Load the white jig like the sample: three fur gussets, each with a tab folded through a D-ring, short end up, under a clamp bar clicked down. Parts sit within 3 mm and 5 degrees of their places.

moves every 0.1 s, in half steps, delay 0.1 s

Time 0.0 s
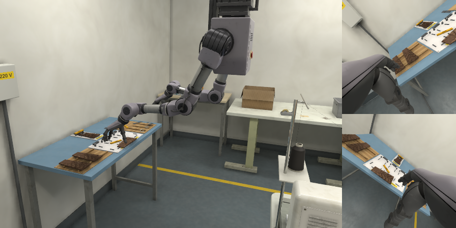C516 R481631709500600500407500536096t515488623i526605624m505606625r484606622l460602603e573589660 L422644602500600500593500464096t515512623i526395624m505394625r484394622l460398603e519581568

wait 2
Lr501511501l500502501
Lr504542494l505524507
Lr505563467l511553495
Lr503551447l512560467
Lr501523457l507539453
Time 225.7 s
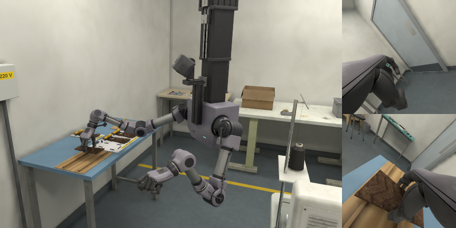C516 R367679652500600499464499407071t515503624i524590625m505588625r488542556l473539552e449653676 L474662494458588479578547541023t515480608i523428609m505456574r489460566l473463560e556694540

R548506592
R548506592498498496500
R546506593
R543504590
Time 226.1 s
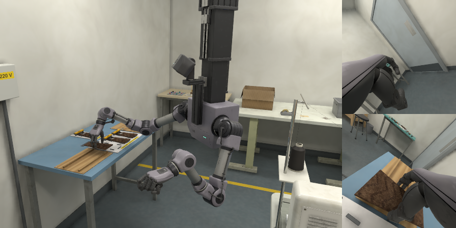C516 R377680671501600499464500407071t515503624i524590625m505588625r488542556l472539551e457658697 L474662494458588479578547541023t515480608i523428609m505456574r489460566l473463560e556694540

R543504586501500497500
R537504575
R530504561499500498500
R524504546
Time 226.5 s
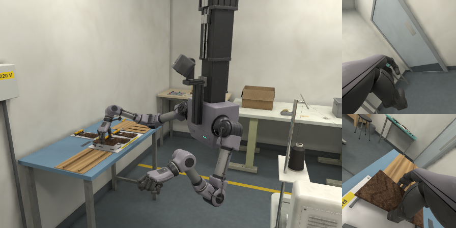C516 R385681687502600500465500407071t515503624i524590625m505588625r488542556l472539551e467654719 L474662494458588479578547541023t515480608i523428609m505456574r489460566l473463560e556694540

R517502532499500498500
R510500519
hold
hold
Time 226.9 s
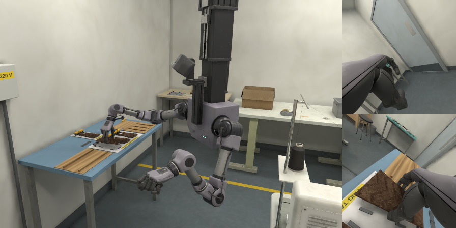C516 R389681695503600499465500406071t515503624i524590625m505588625r488542556l472539551e472648728 L474662494458588479578547541023t515480608i523428609m505456574r489460566l473463560e556694540

hold
R498518501495500503500
R498534501490500507500
R499538503490500507500
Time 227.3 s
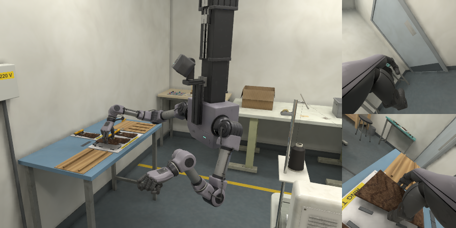C516 R389684695502600496465497407071t515503624i524590625m505588625r488542556l472539551e473648728 L474662494458588478578547541023t515480608i523428609m505456574r489460566l473463560e556694540

R498534501492500506500
R494522501
R490512503498500501500
R488504504t500515500m500493499l500501500
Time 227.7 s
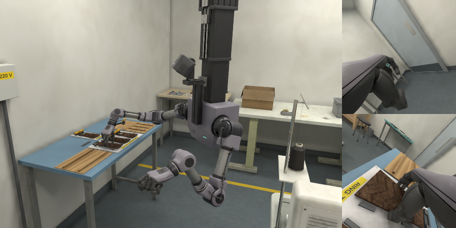C516 R388690695498600492465492407071t515503624i524590625m505588625r488542556l472539551e475649730 L474662494458588478578547541023t515480608i523428609m505456574r489460566l473463560e556694540

R489502506501500502500
R493502504502500504500
R498504501502500504500
hold
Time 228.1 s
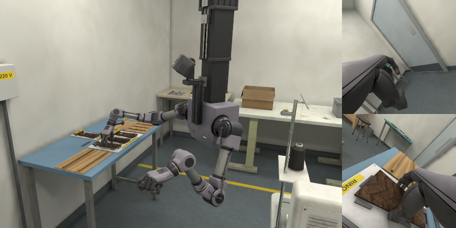C516 R386690696496600492465491407071t515503624i524590625m505588625r488542556l472540551e474651727 L474662494458588478578547541023t515480608i523428609m505456574r489460566l473463560e556694540

hold
R502502504
R504502507501500502500
R501502506503500501500
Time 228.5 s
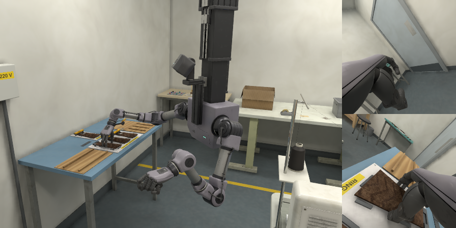C516 R386691696496600493465492407071t515504624i524590625m505588625r488542556l472540551e474650728 L474662494458588478578547541023t515480608i523428609m505456574r489460566l473463560e556694540

R500504504504500500500
R500504500506500499500
R500504500505500497500
R500504500505500497500
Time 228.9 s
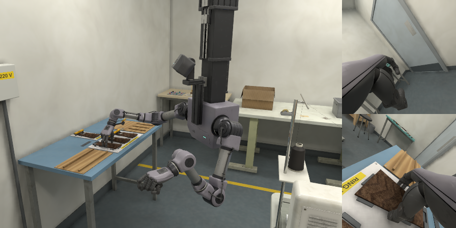C516 R386691697496600497465496406071t515504624i524590625m505589625r488542556l472540551e474651728 L474662494458588478578547541023t515480608i523428609m505456574r489460566l473463560e556694540

R500504500506500499500
hold
R500502500
hold
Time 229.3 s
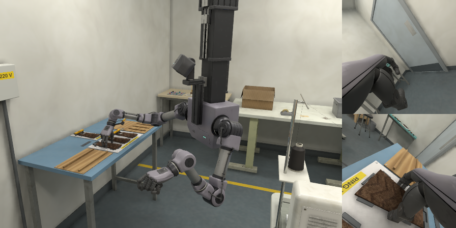C516 R386691697497600500465499406071t515504624i524590625m505589625r488542556l472540551e473652727 L474662494458588478578547541023t515480608i523428609m505456574r489460566l473463560e556694540

hold
Rt500507500i500496500m500496499
Rt501500500i500500501m500499500
Rt500499500i500501500m500501500
hold
Rt500499500i500501500m500501500
Ri500501500m500501500
Rt500495500i500505500m500506500
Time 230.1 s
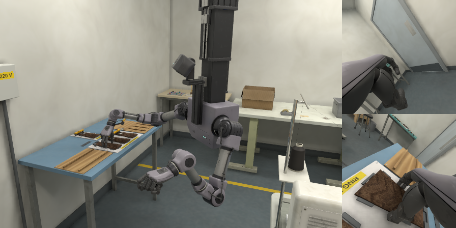C516 R386691697497600500465499406074t515502624i525592625m505590625r488542556l472540551e473652726 L474662494458588478578547541023t515480608i523428609m505456574r489460566l473463560e556694540

Rt500491500i501506500m500509500r500498505l500499504
Rt500491500m500507500r500498506
Rt500496500m500505500r500498507l500499504
Rt500501500r500500505l500499504
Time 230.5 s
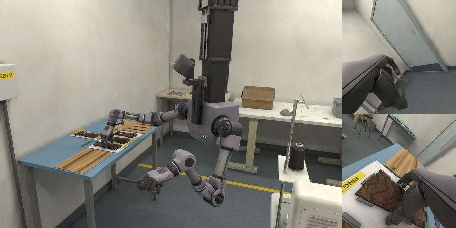C516 R386692697497600500465499406090t515494624i525599625m505598625r489541560l473539554e473652727 L474662494458588478578547541023t515480608i523428609m505456574r489460566l473463560e556694540

Rr500500504l500499504
R500496500t500502500i500499500
R500488500m500499500l500499502
R498476501
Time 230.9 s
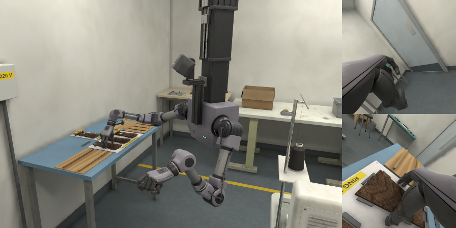C516 R386691697497600500465499406090t515495624i525599625m505600625r489540566l473538558e473652727 L474662494458588478578547541023t515480608i523428609m505456574r489460566l473463560e556694540

R496464502
R482464509
R460472523501502497500
R449480527500502496500
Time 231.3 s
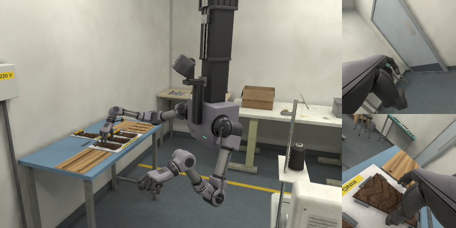C516 R385685698497600500465499406088t515495624i525598625m505599625r489540566l473537559e471650726 L474662494458588478578547541023t515480608i523428609m505456574r489460566l473463560e556694540

R451486523
R463492519
R474496516501500497500
R484498508
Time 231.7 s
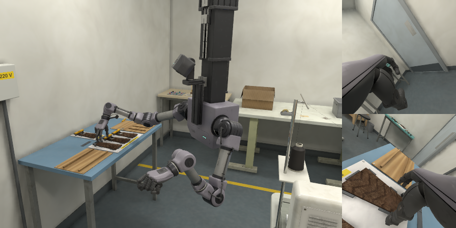C516 R375681703499600499464499407088t515495624i525598625m505599625r489540566l473537559e458647711 L474662494458588478578547541023t515480608i523428609m505456574r489460566l473463560e556694540

hold
hold
hold
hold
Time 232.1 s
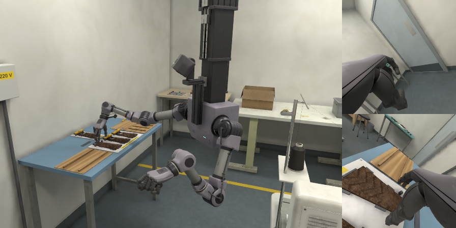C516 R373681704500600499464499407088t515495624i525598625m505599625r489540566l473537559e455644707 L474662494458588478578547541023t515480608i523428609m505456574r489460566l473463560e556694540

hold
hold
Rt500499500i500501500m500493500
Rt500497500i500504500m500476493
Rt500495500i501506500m500454474
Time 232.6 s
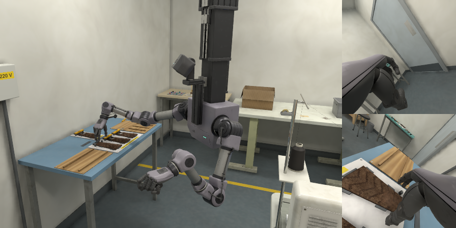C516 R373681704500600500464500407087t515495624i525599625m505595625r489540566l473537559e455644707 L474662494458588478578547541023t515480608i523428609m505456574r489460566l473463560e556694540

Rt500494499i500505499m500456458
Rm500472459
hold
hold
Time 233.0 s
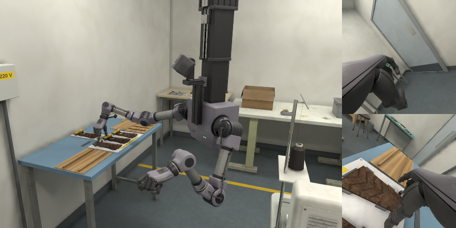C516 R373681704500600500464500407071t515488623i526604624m505545580r489540566l473537559e455644707 L474662494458588478578547541023t515480608i523428609m505456574r489460566l473463560e556694540

Rm500499496
R499500503t500501500i499494501
R497500506501506502500t500505501i499490501
R491500514500512504500t500508501i499488501
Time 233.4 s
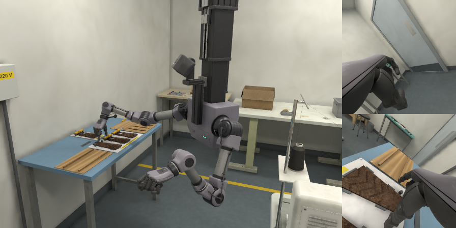C516 R373681705500600500464500407070t515488623i526603625m505544574r489540566l473537559e455644707 L474662494458588478578547541023t515480608i523428609m505456574r489460566l473463560e556694540

R488502524500520504500t500510501i499489499
R484502531501528506500t500510500i499490493
R482502534502534508500t500510496i499490489
R482500539504536507500t500511491i499490486
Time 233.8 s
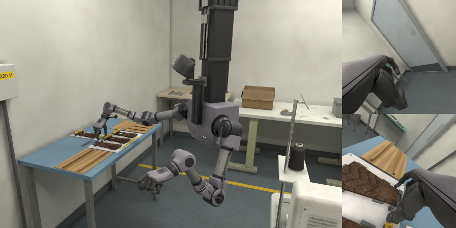C516 R370681710496600501448499415048t515501624i524585621m505544574r489540566l473537559e458646711 L474662494458588479578547541023t515480608i523428609m505456574r489460566l473463560e556694540

R483500541504536507500t500511487i499491491
R483500541505536509500t500510487i499491495
R488502542505536509500t500510492i500496499
R492502545504536507500t500505497i500497500
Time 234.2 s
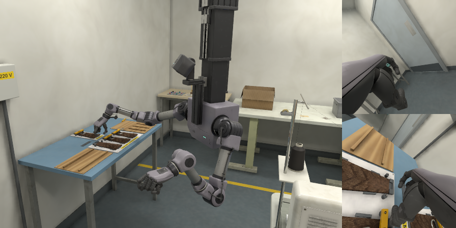C516 R366681718492600505429498430030t515514612i523574610m505544574r489540566l473537559e463648718 L474662494458588479578547541023t515480608i523428609m505456574r489460566l473463560e556694540

R495502546505536506500t500503499
R496502547505538506500i500499500
R500500547505536506500t501504499i500496498m500500499r500500499l500500499
R503500548507536505500t500502500i500499500m500500501r500500501l500501500
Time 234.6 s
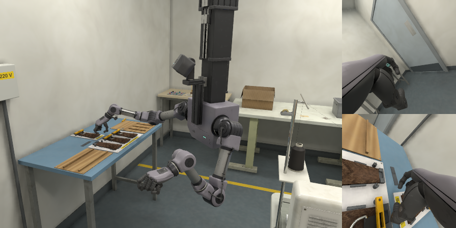C516 R365682730489599512411496455023t515520608i523572610m505544574r489540566l473537559e469648724 L474662494458588479578547541023t515480608i523428609m505456574r489460566l473463560e556694540

R507502553509536504500t500502500i500497499m500500499r500500499
R510502553509536504500i500502501m500500501r500500501l500500501
R512500553507536505500
R514502556507538505500
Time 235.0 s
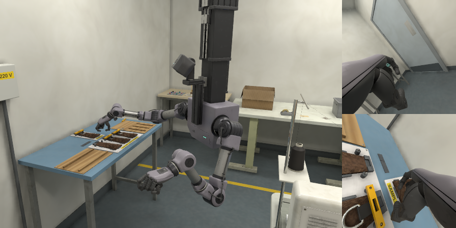C516 R366682741491597520402495480019t516522608i523570609m505544574r489540566l473538560e474647730 L474662494458588479578547541023t515480608i523428609m505456574r489460566l473463560e556694540

R516502557508536503500t500499500
R521502557510536502500
R524502559509538500500
R527502560509536500500
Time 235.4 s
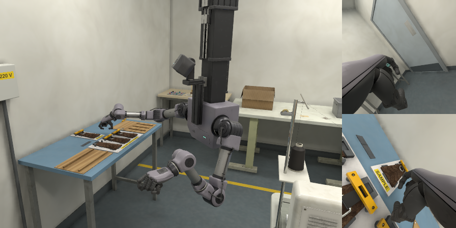C516 R371682754495596529401493508021t516522608i523571610m505544575r489540566l473538560e478646734 L474662494458588479578547541023t515480608i523428609m505456574r489460566l473463560e556694540

R529502564509536500500
R533502566509536500500
R537502566509536500500
R540500567508536498500
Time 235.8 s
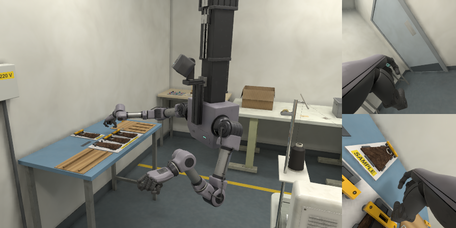C516 R378682769504594534406491534021t516522608i523571610m505544575r489540566l473538560e480643736 L474662494458588479578547541023t515480608i523428609m505456574r489460566l473463560e556694540

R543500570508538498500
R545502569509536495500
R546502571509534495500
R544502567507534496500
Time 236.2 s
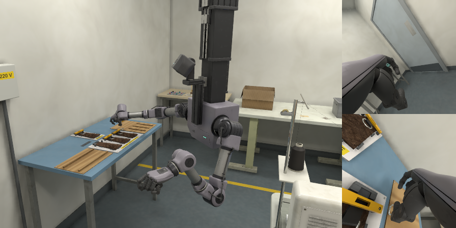C516 R388682784516591537419490558021t516522608i523571610m505544575r489540566l473538560e481642738 L474662494458588479578547541023t515480608i523428609m505456574r489460566l473463560e556694540

R540502558507530496500
R533502546504524495500
R525500534503516496500
R516502521504510498500
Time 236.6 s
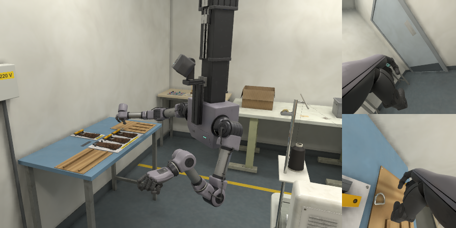C516 R396683796526590536433490573021t516522608i523571610m505544575r489540566l473538560e479644735 L474662494458588478578547541023t515480608i523428609m505456574r489460566l473463560e556694540

R508502511
R504500503502502499500
hold
hold
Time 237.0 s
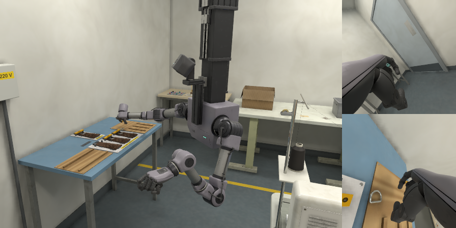C516 R398683798528589536435489575021t516522608i523571610m505544575r489540566l473538560e478645734 L474662494458588478578547541023t515480608i523428609m505456574r489460566l473463560e556694540

B500500501
B505504511
B512510529
R496502493 B519516545
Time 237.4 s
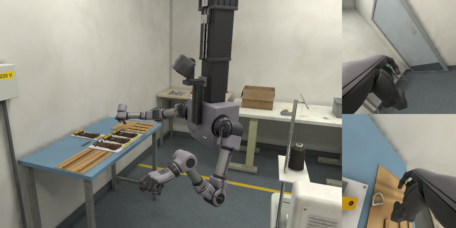C516 R394682794527589537433489574021t516522608i523571610m505544575r489540566l473538560e476645732 L477663492459588478577547543023t515480608i523428609m505456574r489460566l473463560e556694539

B522518551
B520516545
B514511531
B506504514
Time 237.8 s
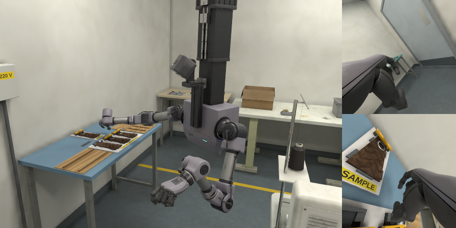C516 R369683760522589540425489565021t516522608i523571610m505544575r489540566l473538560e458645709 L490661471462588472571547552023t515480608i523428609m505456574r489460566l473463560e564694529

B507503515
B514507530
B521512545
B524514550
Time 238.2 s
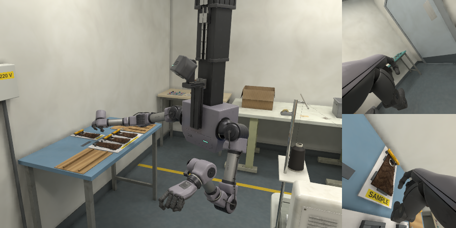C516 R355682740519589542419489558021t516522608i523571610m505544575r489540566l473538560e450645698 L500663462464588470567547558023t515480608i523428609m505456574r489460566l473463560e568694525

B522513544
B514508527
hold
hold
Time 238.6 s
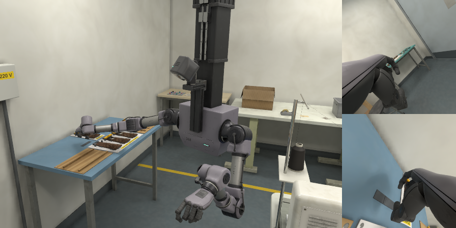C516 R339683706514589544413489549021t516522608i523571610m505544575r489540566l473538560e436645674 L514662446468588465560547565023t515480608i523428609m505456574r489460566l473463560e575694518

hold
hold
hold
hold
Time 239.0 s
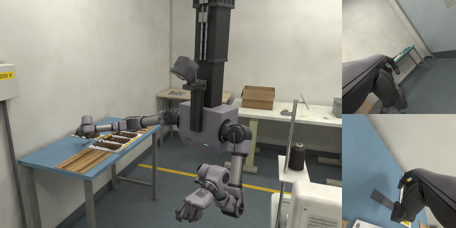C516 R339683708514589544414489549021t516522608i523571610m505544575r489540566l473538560e436645674 L513662447468588466560547565023t515480608i523428609m505456574r489460566l473463560e575694518

hold
R500516500
R500532496500498500500
R500544491
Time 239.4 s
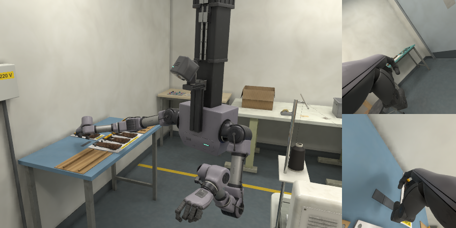C516 R339685708514589544413489549021t516522608i523571610m505544575r489540566l473538560e436646673 L513662447468588466560547565023t515480608i523428609m505456574r489460566l473463560e575694518

R499548494499498503500
R498540496499498503500
R500530500500498500500
R499522498
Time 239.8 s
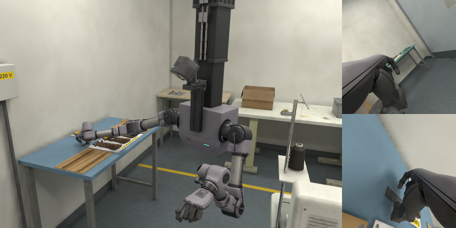C516 R339694707512589544413489548021t516522608i523571610m505544575r489540566l473538560e437651671 L513662447468588466560547565023t515480608i523428609m505456574r489460566l473463560e575694518

R500514500
R500508500
hold
Rt501500501
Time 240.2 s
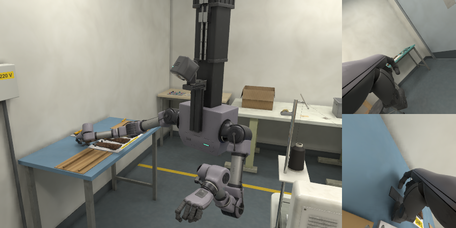C516 R339696706512589544413489547021t515522607i523571610m505544575r489540566l473538560e436652669 L513662447468588466560547565023t515480608i523428609m505456574r489460566l473463560e575694518

hold
Rt501501501i500498500
Rt501505501i500495500
hold
Ri500495500
Ri500495500
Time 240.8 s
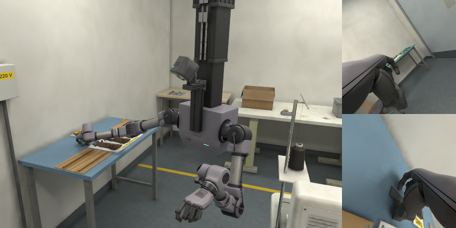C516 R339696706512589544413489547015t515525608i523567610m505544575r489540566l473538560e436652669 L513662447468588466560547565023t515480608i523428609m505456574r489460566l473463560e575694518

Ri500495500
Rt501502500i500495500
Rt501503500i500495500
Rt501504500i500495500
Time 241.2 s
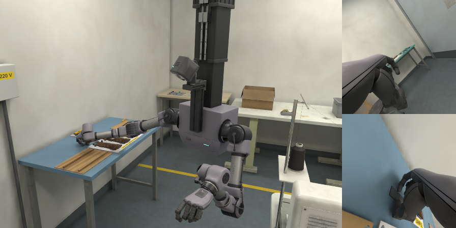C516 R339696706512589544413489547010t515527608i522561609m505544575r489540566l473538560e436652669 L513662447468588466560547565023t515480608i523428609m505456574r489460566l473463560e575694518

Rt501501500i500499499m500500499r500500499
Rt501504499i500497498m500500497r500500497l500500498
Rt501505498i500496497
Rt501505499i499494498m500500497r500500497l500500497
R502504499m500500497r500500497
R502500499m500500497r500500497l500500498
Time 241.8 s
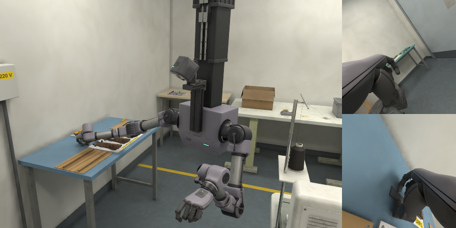C516 R338696706512589544413489547010t515527608i522561609m505544572r489540563l473538558e436652669 L513662447468588466560547565023t515480608i523428609m505456574r489460566l473463560e575694518

R503498501m500500497r500500497l500500498
R503498501m500500497r500500497l500500498
R500498500t501503499i500497498m500500497l500500498
Rr500501499l500501498
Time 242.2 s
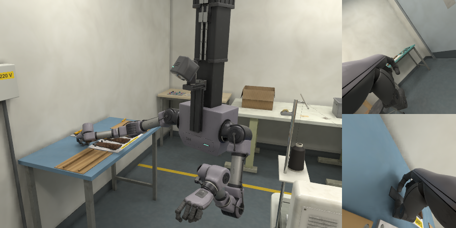C516 R339696706512589544413489547010t515527609i522560610m505544568r489540560l473538555e437652670 L513662447468588466560547565023t515480608i523428609m505456574r489460566l473463560e575694518

Rm500501500l500501499
Rm500500501r500501501l500501500
R500498500t501504498i500496498m500500502r500500502l500500501
R500488500t501507497i499493497m500500501r500500501
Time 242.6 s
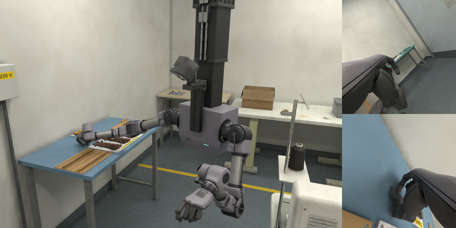C516 R339696706512589544413489547010t515527609i522561610m505544566r488541559l473539554e436652669 L513662447468588466560547565023t515480608i523428609m505456574r489460566l473463560e575694518

R500476500t501511496i499490495m500500499r500501499l500501499
R500460500m500500497r500501498l500501498
R498448496500498500500t502512495i499488494r500501497
R494448471498492501500m500500497l500501498
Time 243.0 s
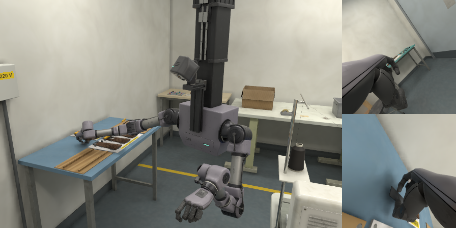C516 R339692706512589544413489547010t514527609i522561610m505544567r488542559l473539554e437649672 L513662447468588466560547565023t515480608i523428609m505456574r489460566l473463560e575694518

R490456442498482501500m500501498r500501498
R487476414496474500500
R484494400496470500500t503515494i499486492
R482500392496466500500t503514494i499487492m500500499
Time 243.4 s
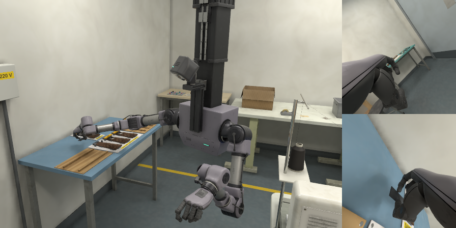C516 R336682695506590544408489536010t514527609i522560610m505545563r488543556l472540551e438643678 L513662447468588466560547565023t515480608i523428609m505456574r489460566l473463560e575694518

R485500393496464500500i499487493
R490498395493464499500t503513495i499488493
R493500395493464499500
R497500400496464500500
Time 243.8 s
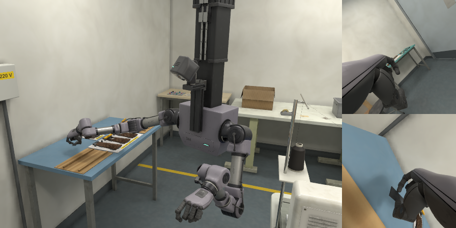C516 R333681671495591541401490511010t514527609i522560610m505545562r488543556l472540551e438648674 L513662447468588466560547565023t515480608i523428609m505456574r489460566l473463560e575694518

R501500402495462498500
R505500407495462498500t503514494
R508500412495462498500t503516493i499485491
R514500414494462497500i499486492l500500499
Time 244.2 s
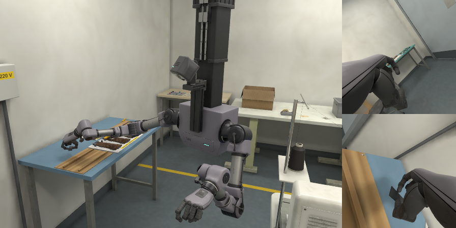C516 R333681650485592535402490484010t515527609i522560610m505545562r488543556l472540551e437653670 L513662447468588466560547565023t515480608i523428609m505456574r489460566l473463560e575694518

R518500418494462497500t503514494i499487493
R523500423495462498500t503516493i499485491
R525500428495462498500t504518492i499483490
R530500432495462496500t504521490i499481487
